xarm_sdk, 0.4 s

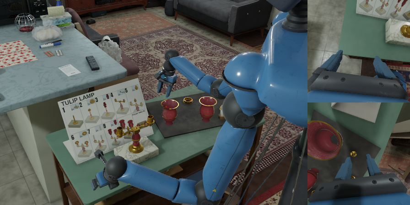R 663 -319 861, 16 6 -99, 99 2 16, 45. L 533 327 819, 51 -27 -82, -45 -89 2, 94. Base. Camera -124 999 1783, 46 -71 -54, -84 -55 0
right.set_servo_cartesian([663.2, -318.6, 861.4, 170.7, -3.1, 91.6])
right.set_gripper_position(405)
left.set_servo_cartesian([532.7, 326.6, 819.2, 178.8, -35.2, -26.1])
left.set_gripper_position(850)
base.move(0.0, 0.0, 0.0)

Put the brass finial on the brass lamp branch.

right.set_servo_cartesian([651.5, -329.2, 799.9, 179.8, 0.2, 95.6])
left.set_servo_cartesian([532.8, 326.7, 819.1, 178.8, -35.2, -26.1])
base.move(0.0, -0.1, 0.0)
